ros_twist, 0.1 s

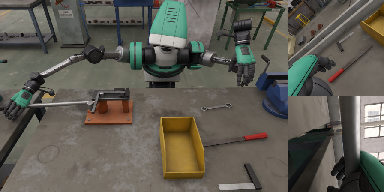R 621 -807 44, 43 -62 -65, 90 32 29, 21, tips 15 29 124, 21 65 125, 4 65 125, -12 65 122, -27 68 109. L 565 263 242, 1 0 -100, -100 -1 -1, 96, tips 15 12 123, 21 -106 124, 4 -106 125, -13 -107 122, -28 -104 102. Camera 1270 -163 707, -77 1 -64, 1 100 0

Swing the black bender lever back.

right_twist: {linear: {x: 0.000, y: 0.000, z: 0.000}, angular: {x: 0.00, y: 0.00, z: 0.00}}
right_gripper: {position: 0.007}
right_thumb: {thumb_x: 0.000, thumb_y: 0.000, thumb_z: 0.000}
right_index: {index_x: 0.000, index_y: 0.000, index_z: 0.000}
right_middle: {middle_x: 0.000, middle_y: 0.000, middle_z: 0.000}
right_ring: {ring_x: 0.000, ring_y: 0.000, ring_z: 0.000}
right_little: {little_x: 0.000, little_y: 0.000, little_z: 0.000}
left_twist: {linear: {x: 0.000, y: 0.000, z: 0.000}, angular: {x: 0.00, y: 0.00, z: 0.00}}
left_gripper: {position: 0.096}
left_thumb: {thumb_x: 0.000, thumb_y: 0.000, thumb_z: 0.000}
left_index: {index_x: 0.000, index_y: 0.000, index_z: 0.000}
left_middle: {middle_x: 0.000, middle_y: 0.000, middle_z: 0.000}
left_ring: {ring_x: 0.000, ring_y: 0.000, ring_z: 0.000}
left_little: {little_x: 0.000, little_y: 0.000, little_z: 0.000}
